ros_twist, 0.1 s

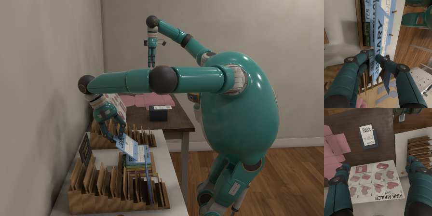R 386 -343 368, 1 0 -100, 0 100 0, 126, tips 0 -75 146, 12 74 147, -12 74 147. L 474 312 163, -45 -7 -89, -88 -12 45, 0, tips 0 2 143, 12 -12 149, -12 -12 149. Base. Camera 285 1313 576, 2 -96 -28, -100 -3 1

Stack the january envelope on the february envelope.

right_twist: {linear: {x: 0.000, y: 0.000, z: 0.000}, angular: {x: 0.00, y: 0.00, z: 0.00}}
right_gripper: {position: 0.126}
right_thumb: {thumb_x: 0.000, thumb_y: 0.000, thumb_z: 0.000}
right_index: {index_x: 0.000, index_y: 0.000, index_z: 0.000}
right_middle: {middle_x: 0.000, middle_y: 0.000, middle_z: 0.000}
left_twist: {linear: {x: -0.012, y: -0.132, z: -0.094}, angular: {x: -0.09, y: 0.72, z: 0.00}}
left_gripper: {position: 0.000}
left_thumb: {thumb_x: 0.000, thumb_y: 0.000, thumb_z: 0.000}
left_index: {index_x: 0.000, index_y: 0.000, index_z: 0.000}
left_middle: {middle_x: 0.000, middle_y: 0.000, middle_z: 0.000}
cmd_vel: {linear: {x: 0.000, y: 0.000}, angular: {z: 0.00}}
